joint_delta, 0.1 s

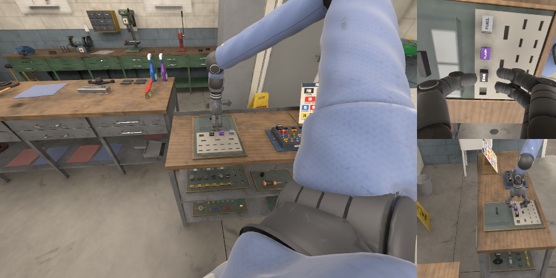R joints -37 131 16 109 -54 23 -13, 674 -529 93, -3 1 -100, -84 53 4, 34, tips 0 -29 159, 15 27 160, -15 27 160. Torso joints 647. Base. Head -37 40. Camera 123 -59 612, 61 -46 -65, -61 -80 0

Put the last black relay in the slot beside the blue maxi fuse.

R465509517493521489517501t500499501i500500500m500500500 E501500
